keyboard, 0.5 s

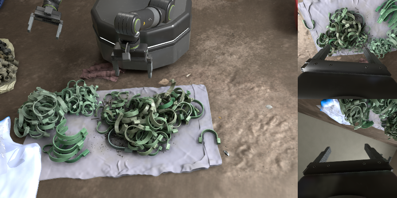R -509 744 1128, -8 29 -95, 92 39 4, 110. L -96 728 817, 0 100 0, -99 0 16, 110. Camera 1038, -4 73 68, 100 5 0

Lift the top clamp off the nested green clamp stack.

R> f3 s13 i1 e4 l5 x40 L> a17 f7 s16 k5 e4 j2 x40
